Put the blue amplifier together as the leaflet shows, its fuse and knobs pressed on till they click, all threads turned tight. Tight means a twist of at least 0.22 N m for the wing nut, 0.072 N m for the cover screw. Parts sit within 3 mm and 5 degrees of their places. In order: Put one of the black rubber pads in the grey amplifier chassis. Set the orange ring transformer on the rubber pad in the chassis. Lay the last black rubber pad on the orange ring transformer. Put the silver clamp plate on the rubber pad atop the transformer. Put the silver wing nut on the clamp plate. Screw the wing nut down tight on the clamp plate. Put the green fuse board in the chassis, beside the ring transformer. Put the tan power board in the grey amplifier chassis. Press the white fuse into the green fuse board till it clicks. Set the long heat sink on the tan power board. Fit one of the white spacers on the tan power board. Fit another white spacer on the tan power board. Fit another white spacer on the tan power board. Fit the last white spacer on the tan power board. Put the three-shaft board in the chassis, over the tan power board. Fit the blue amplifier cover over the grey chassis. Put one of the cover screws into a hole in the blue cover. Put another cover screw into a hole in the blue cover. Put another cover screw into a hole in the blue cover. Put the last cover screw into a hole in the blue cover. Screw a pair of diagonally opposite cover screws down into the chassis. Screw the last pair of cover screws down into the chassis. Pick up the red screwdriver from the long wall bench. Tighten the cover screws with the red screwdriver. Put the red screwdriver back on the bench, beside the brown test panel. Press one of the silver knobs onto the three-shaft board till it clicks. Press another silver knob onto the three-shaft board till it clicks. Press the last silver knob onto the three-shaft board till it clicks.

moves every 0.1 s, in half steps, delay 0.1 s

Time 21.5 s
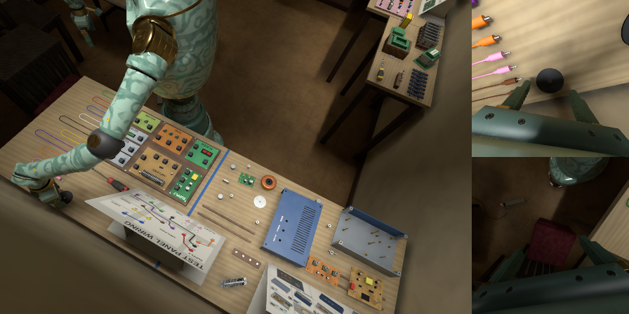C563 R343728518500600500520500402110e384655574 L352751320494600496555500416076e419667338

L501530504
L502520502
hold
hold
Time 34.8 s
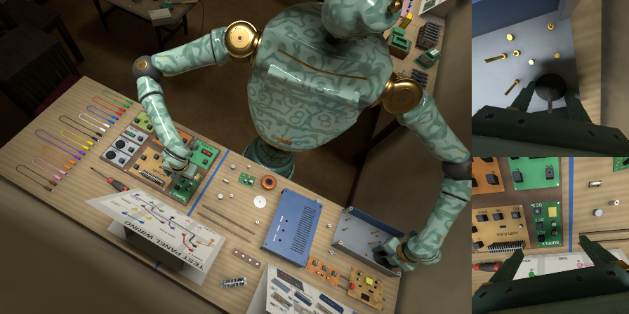C563 R471728335500600500595500467110e443655399 L671755269495600497557500418069e690657327

hold
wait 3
L500488500
L500464500
L500434500
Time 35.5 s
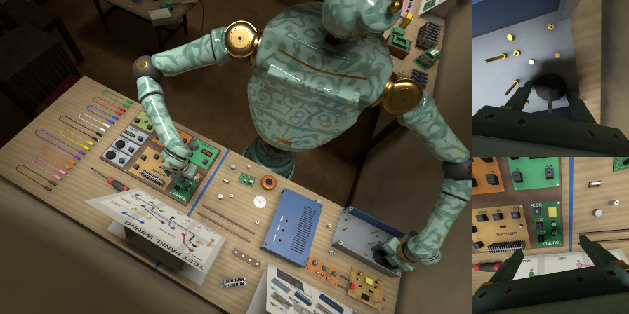C563 R471728335500600500595500467110e443655399 L671753269495600497557500418069e692655327

L500410502
L482412513
L452432534502500500500
L426460550
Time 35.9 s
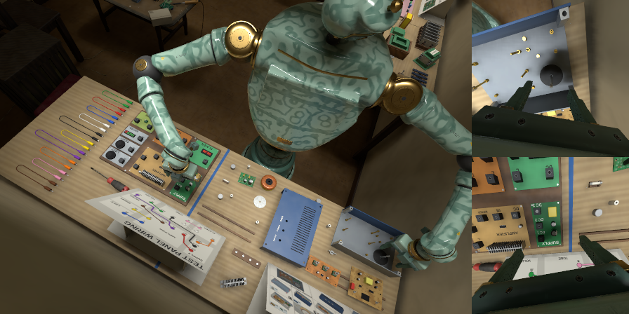C563 R471728335500600500595500467110e443655399 L670738270495600496557500418069e696647330

L417484559502500498500
L412498562
L410502564502498498500
L410502564
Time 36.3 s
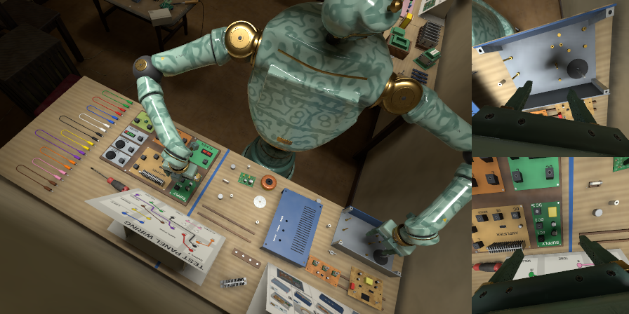C563 R471728335500600500595500467110e443655399 L651733283497600497557499418069e697645331

L410504564502500500500e481524481
L410504564504500501500
L410502562
L412502564502500498500
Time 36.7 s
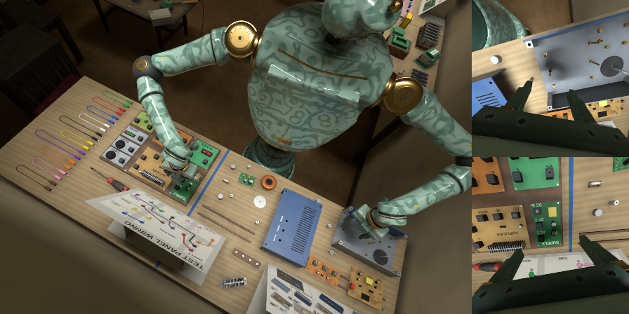C563 R471728335500600500595500467110e443655399 L631733297497600498558500419069e692652327

L412502564
L410504562
L410504562502498498500
L412502562
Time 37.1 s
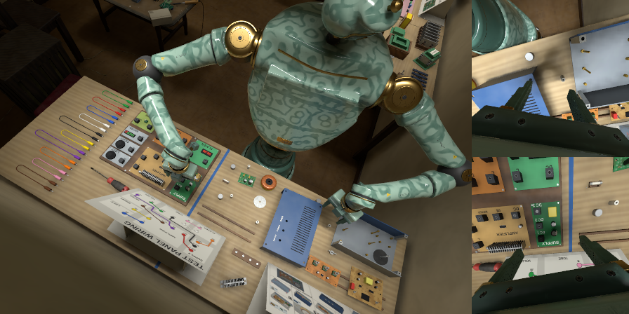C563 R471728335500600500595500467110e443655399 L612734310498600498558500419069e681664321

L412502562
L412502562
L412502564502500498500
L412502564
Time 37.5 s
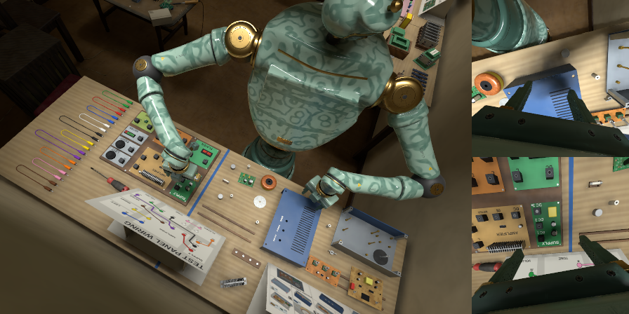C563 R471728335500600500595500467110e443655399 L593735323499600499559500419069e663676315

L410502562
L410504562500498498500
L412508562
L421518558
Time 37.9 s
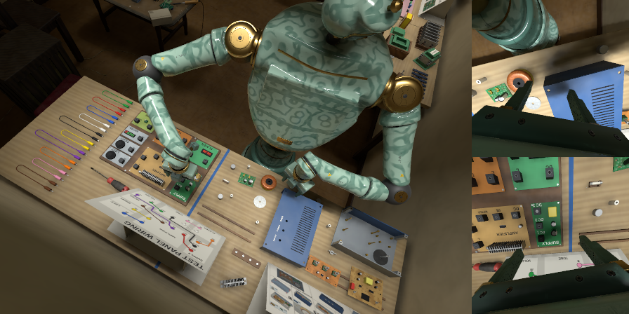C563 R471728335500600500595500467110e443655399 L574736336501600499559499420069e640684314

L435536548502500500500
L456548533
L479548517
L495536505
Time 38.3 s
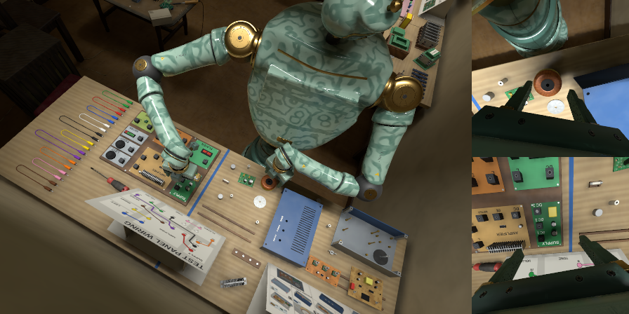C563 R471728335500600500595500467110e443655399 L562744345501600500560499420069e629690320

hold
L502504500
hold
hold
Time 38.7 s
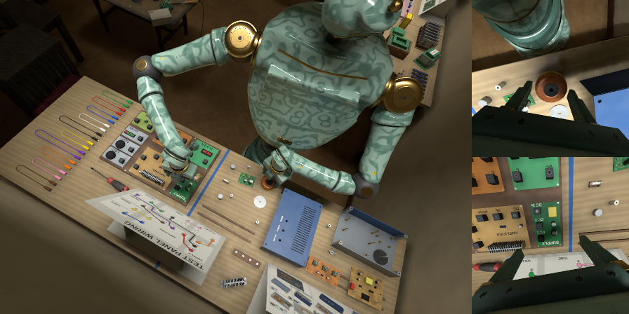C563 R471728335500600500595500467110e443655399 L561747346501600500559500420069e629691321

L499512494500500500516
L496526489500500502500
L495532493
L498530498
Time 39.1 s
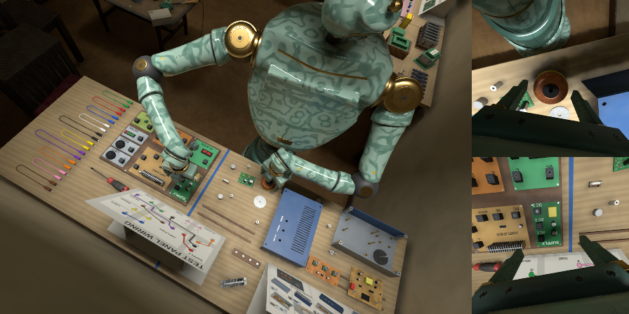C563 R471728335500600500595500467110e443655399 L561752344500600500560500420085e630692322

L500522500
L502514500
hold
hold
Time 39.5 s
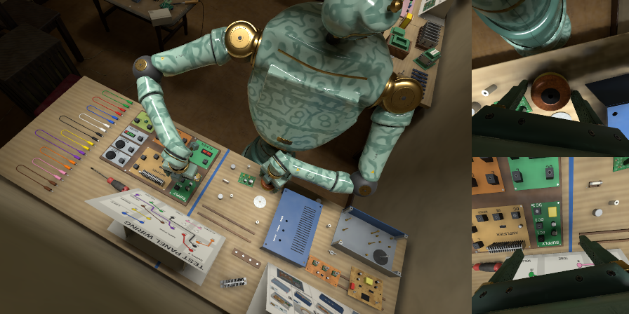C563 R471728335500600500595500467110e443655399 L561755344500600500559500420085e630693323

hold
L500500500500498500460
L500500500500498500460
L500500500500500500460
hold
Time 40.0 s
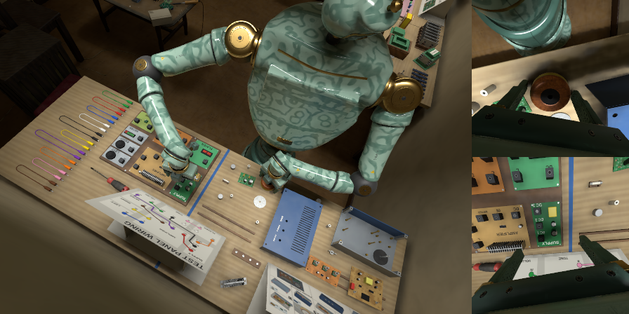C563 R471728335500600500595500467110e443655399 L561755344500600500560500420085e630693323

hold
L500498500500500500460
L500498500500500500490
L500498500500500500490
L500498502500500500490
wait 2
L500498500
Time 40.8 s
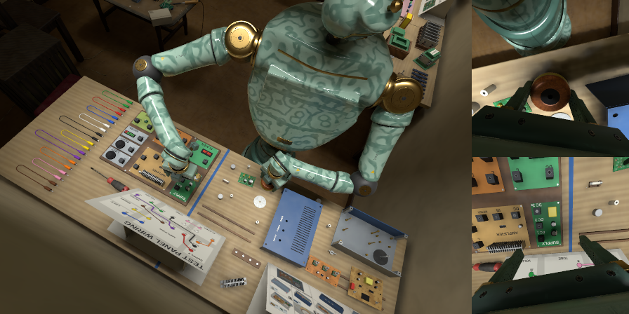C563 R471728335500600500595500467110e443655399 L561755344500600500560500420069e630693323

L500492500
L500482500
L500462500
L502438500
L511416494500498500500
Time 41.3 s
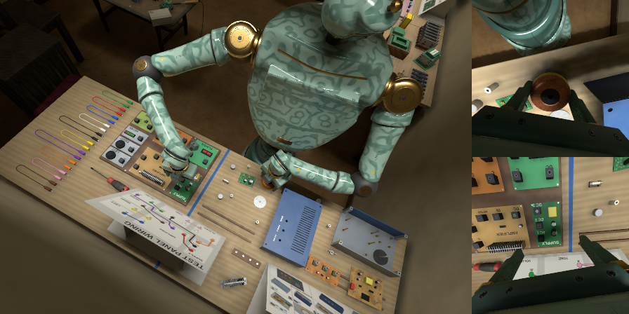C563 R471728335500600500595500467110e443655399 L561750344500600500560500420069e630691321

L527408482500496500500
L550422466500494500500e545464463
L571450451500494500500e575468474
L587476444500494498500e596466484
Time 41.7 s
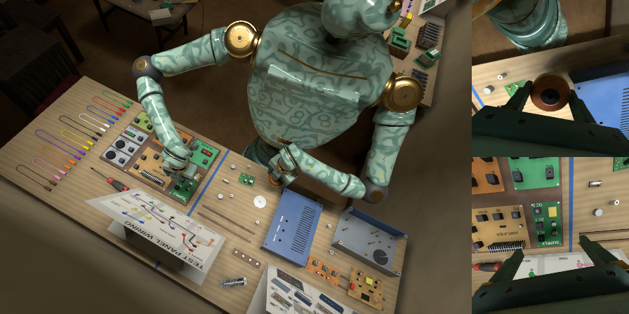C563 R470728335500600500595500467110e443655399 L568734339499600500563501422069e640684314

L591488441500494498500
L591492441498494500500
L592494439498494500500
L592494439500494500500
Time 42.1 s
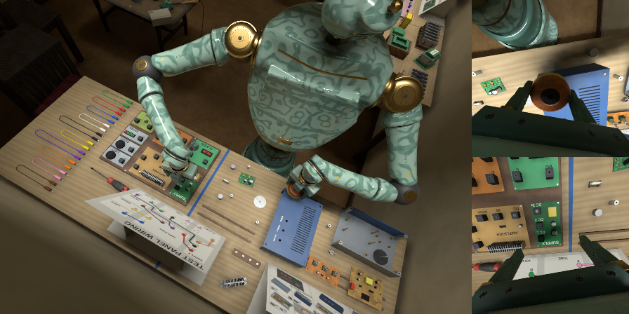C563 R471728335500600500595500467110e443655399 L588732326499600500566501425069e662676315

L592494439500494498500
L591494441498494498500
L591494441498494500500
L591494441498494500500
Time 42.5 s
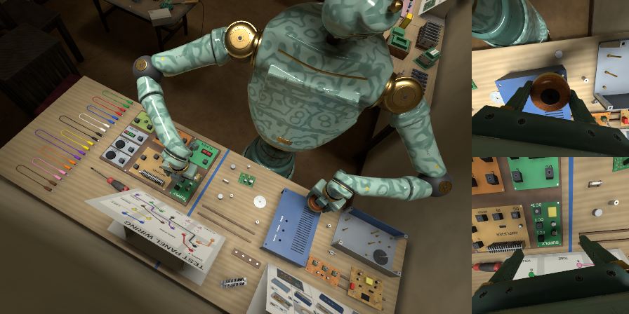C563 R471728335500600500595500467110e443655399 L607731313500600500569500428069e681664320

L592494439498494500500
L589492440500494500500
L589492440500494498500
L591492441498494498500
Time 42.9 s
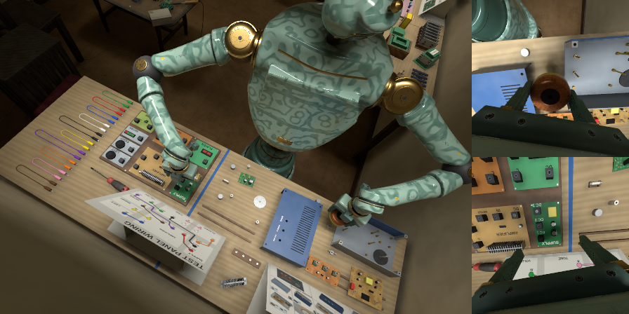C563 R471728335500600500595500467110e443655399 L627731300500600501572501431069e692653326

L591492441498494500500
L591492441498494500500
L589492440498494500500
L590492438498494500500
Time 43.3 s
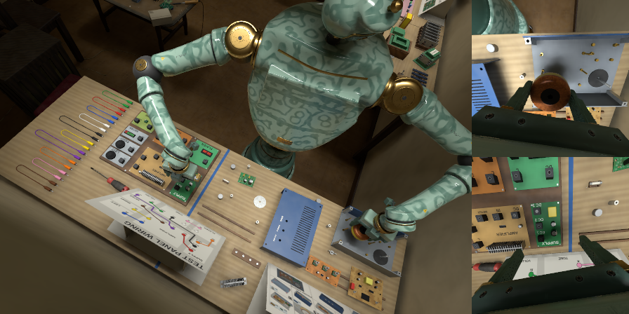C563 R471728335500600500595500467110e443655399 L646731287500600500575500434069e697645330

L592492439498494498500
L587498444
L578506448500496500500
L559518461500494500500
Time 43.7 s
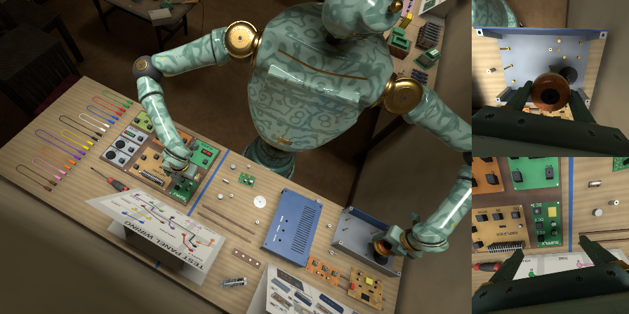C563 R471728335500600500595500467110e443655399 L665731274500600500577500436069e697645331

L534526477
L516524491
hold
hold
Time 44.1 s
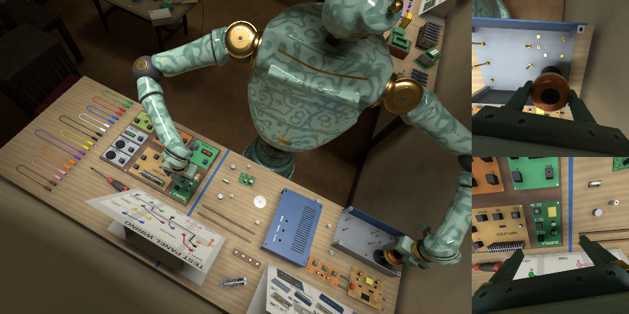C563 R471728335500600500595500467110e443655399 L672737269500600500579500438069e695648329

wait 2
L500496502
hold
L498496502
L498496502
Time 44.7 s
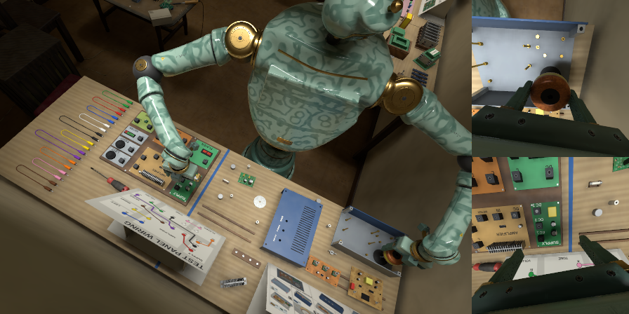C563 R471728335500600500595500467110e443655399 L672737269500600500579500438069e695648329

hold
hold
L500500500
L500506500
L498508500
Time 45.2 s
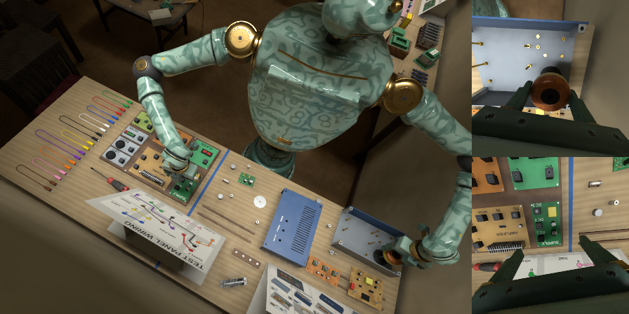C563 R471728335500600500595500467110e443655399 L672737269500600500579500438069e695648329

L498506502
L500502502
L502502502
L500502500
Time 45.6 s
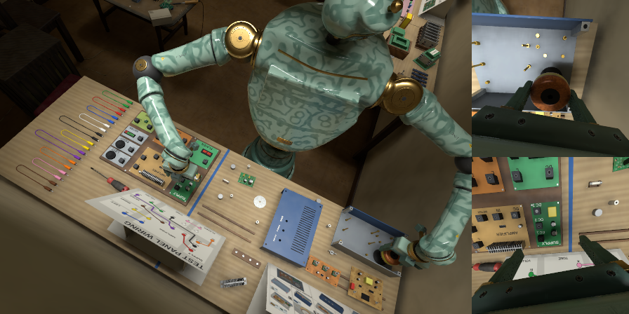C563 R471728335500600500595500467110e443655399 L672740269500600500579500438069e694650329

L500502500
hold
hold
hold
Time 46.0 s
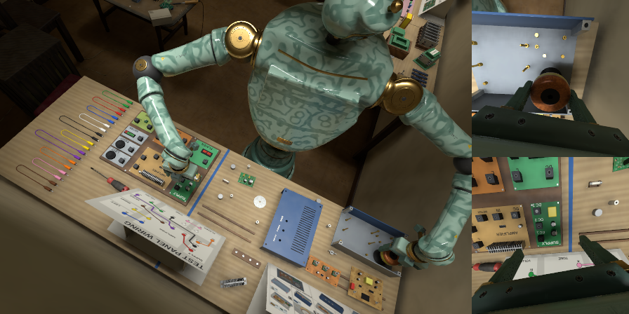C563 R471728335500600500595500467110e443655399 L672741269500600500579500438069e694650328

hold
L500502502
L500508502
L500516502
L500522500
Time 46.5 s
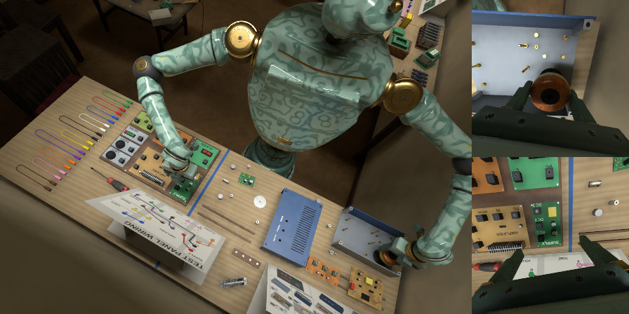C563 R471728335500600500595500467110e443655399 L672743269500600500579500438069e693652328

L500530502
L500532502
L500526502
L500516500
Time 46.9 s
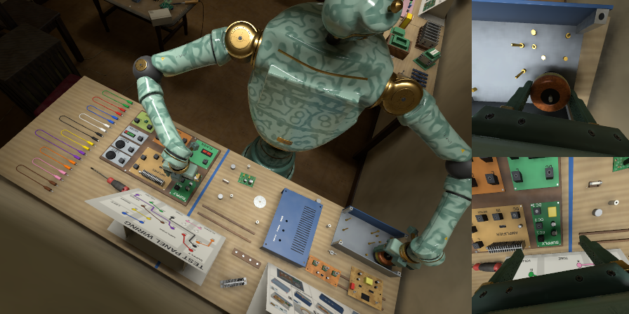C563 R471728335500600500595500467110e443655399 L672751270500600500578500438069e691656327

L500508500
L500502502
L500500502
L500500502
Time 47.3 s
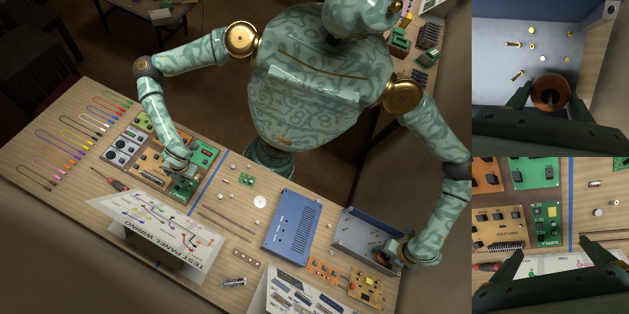C563 R471728335500600500595500467110e443655399 L672752269500600500578500438069e690657327

hold
L500500502500500500500
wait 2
L500502502500500500511
hold
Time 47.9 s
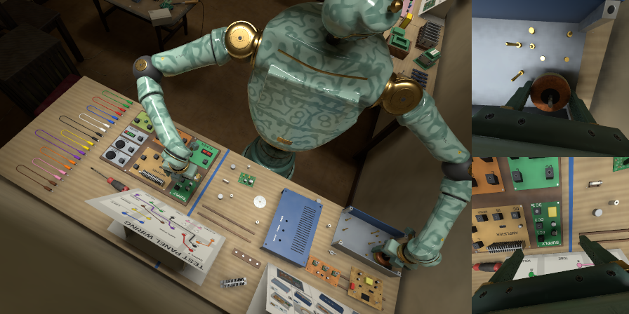C563 R471728335500600500595500467110e443655399 L672752269500600501578500438069e690657327

L500502500
hold
hold
hold
L500486502
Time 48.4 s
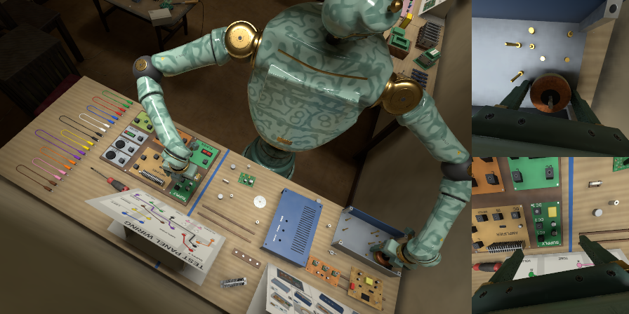C563 R471728335500600500595500467110e443655399 L672753269500600501578500438080e690658327

L500464502
L500440500500498500500
L498418500500494500500
L477418504500482502500
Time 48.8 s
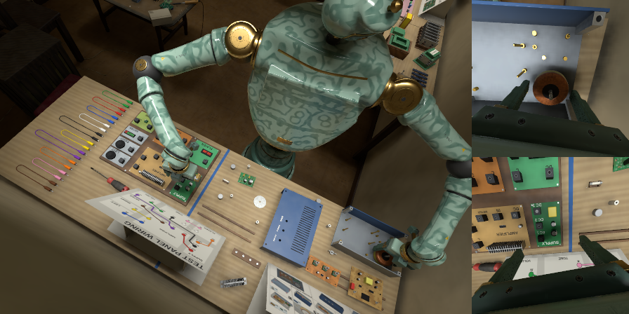C563 R471728335500600500595500467110e443655399 L672744270501600501579500439080e694651328

L441440510498464502500
L414466516498452502500
L401488520497448504500
L397498519495448503500
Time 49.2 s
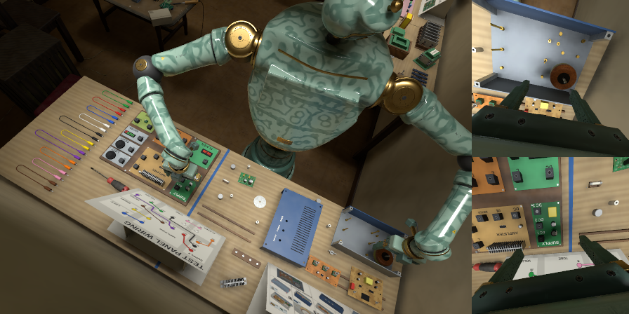C563 R471728335500600500595500467110e443655399 L658733272500600498593499463080e694649328

L399502519496448501500
L399502519498448502500
L399502519498448502500
L399502521496448499500e453534464
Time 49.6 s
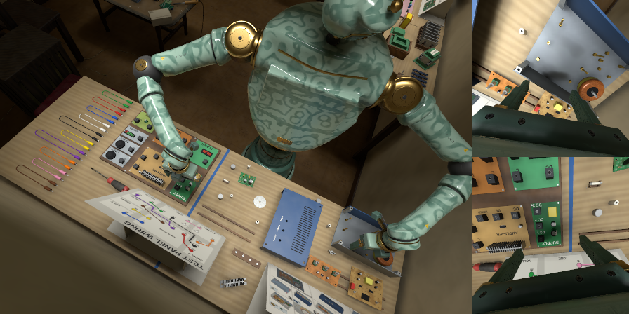C563 R471728335500600500595500467110e443655399 L637733276500600495600500501080e687656322

L399502521496448499500
L404502518496450499500
L414502518496454499500
L428502516496462499500
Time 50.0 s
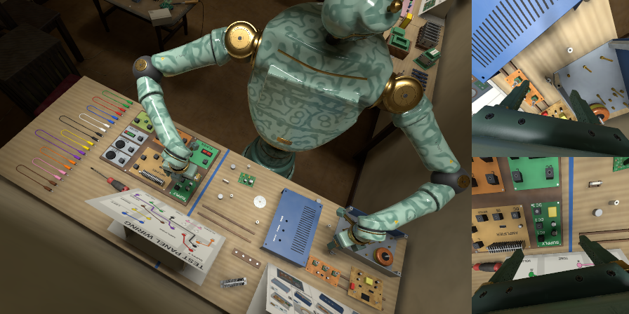C563 R471728335500600500595500467110e443655399 L616734280504600492593499537080e675663315

L445502513498470500500
L466500506500482500500
L485500504500492500500
hold
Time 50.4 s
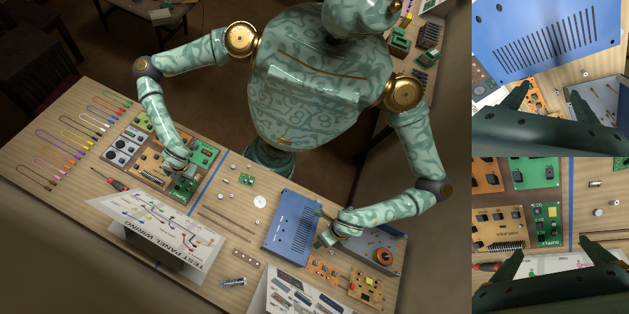C563 R471728335500600500595500467110e443655399 L605734282506599492584499554080e669666312

hold
hold
B500498498
B501491492
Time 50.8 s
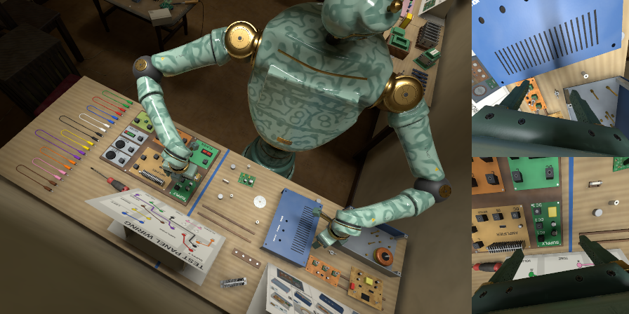C563 R470728335500600500594500467110e443655399 L605734282506599492584499554080e668666312

B501481483
B501471474
B501462467
B502454461
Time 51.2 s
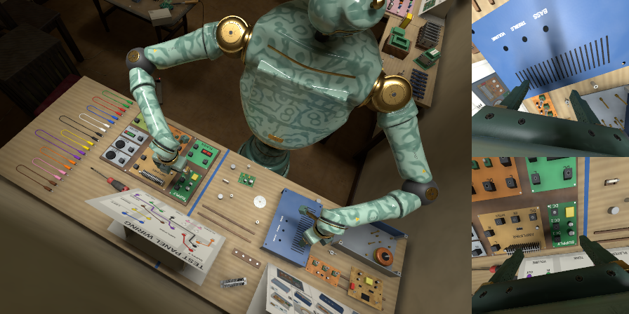C563 R455728346500600500592500460110e432655412 L585734284505599491588500548080e650666309

B502449455
B501446452
B501444451
B501445452
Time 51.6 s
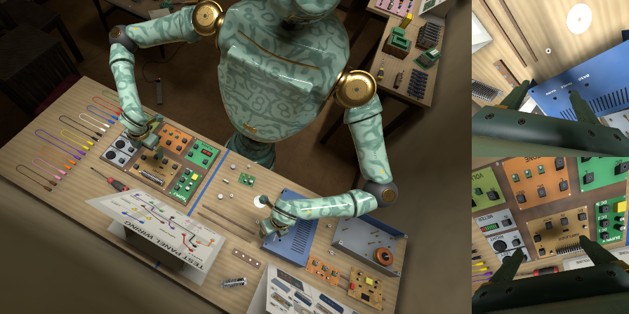C563 R427728372500600500585500448110e413655440 L547734292504599491594499535080e615666307

B501448454
B502452458
B502459464
B501467472
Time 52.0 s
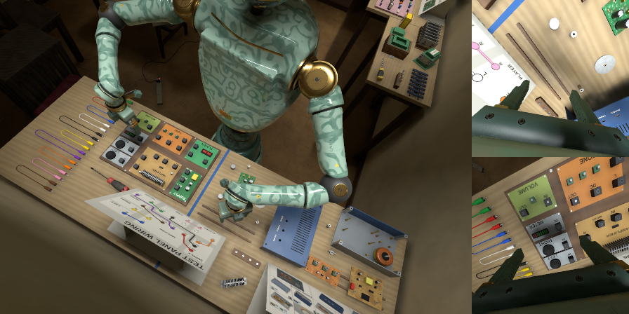C563 R404728398500600500578500438110e400655467 L514734303503599490597499523080e584666310

B501477480
B501488489
B502493493
B505488489
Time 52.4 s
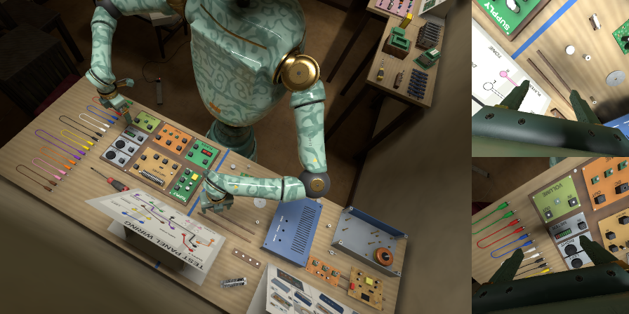C563 R398728407500600500576500435110e397655476 L504734308503599490598499519080e573666312

B510478478
B515467467
B519457458
B522449451
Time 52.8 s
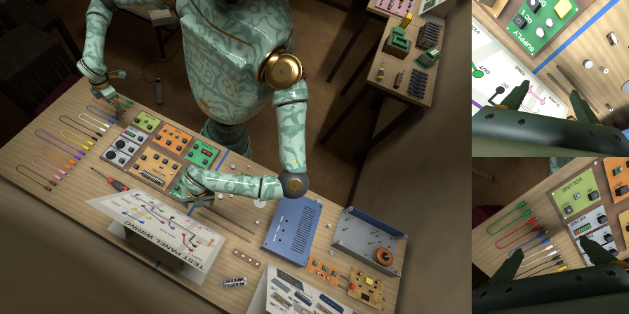C563 R383728423500600500569500428110e387655492 L478734314501599490600500510080e548666312

L500498500 B523444446
B524442443
B524443444
B523447448
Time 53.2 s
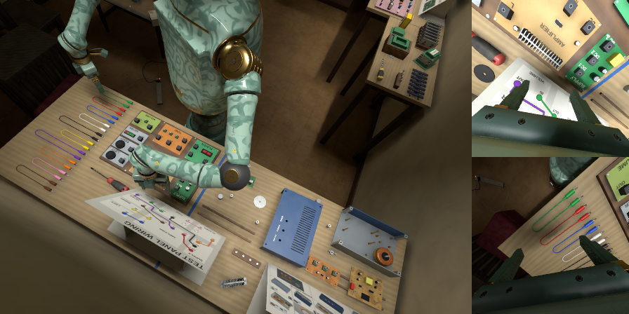C563 R359728455500600500556500417110e375655522 L435734332500599490600499493080e504666318

B520453455
B516462463
B512473474
B507485485
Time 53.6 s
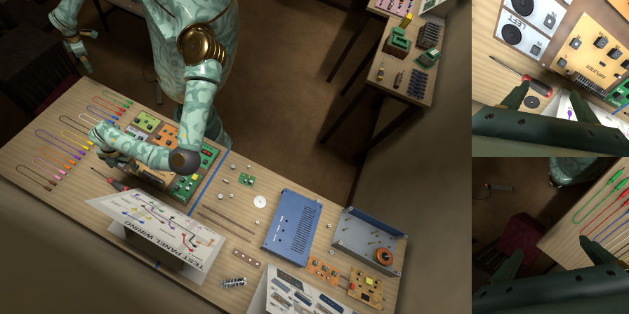C563 R346728479500600500547499412110e370655544 L408734349499599490598499482080e475666327

hold
hold
hold
hold
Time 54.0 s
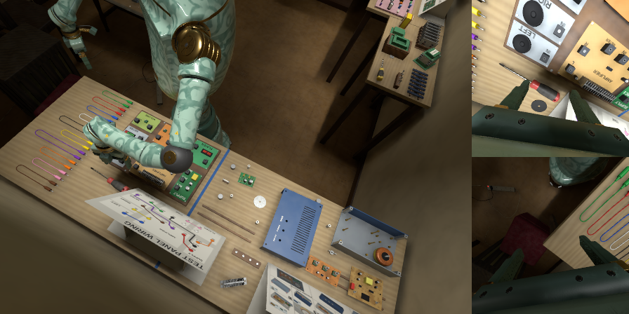C563 R345727481500600500546500411110e369655546 L406734350499599490598499481080e473666328

hold
hold
hold
L496504477500486500496
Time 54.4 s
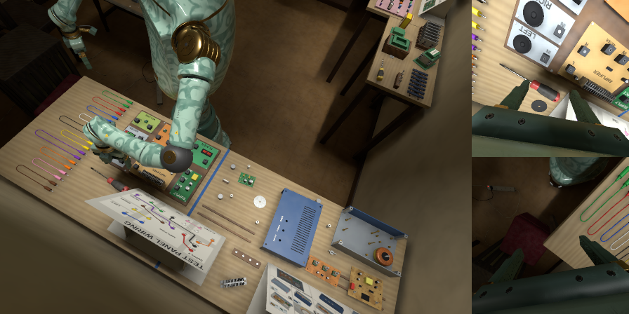C563 R345728481500600500546500411110e369655546 L406734350499599490598499481080e473666328

L488510449500468500500
L481516424500452500500
L477518407500442500500
L477520399500438502500
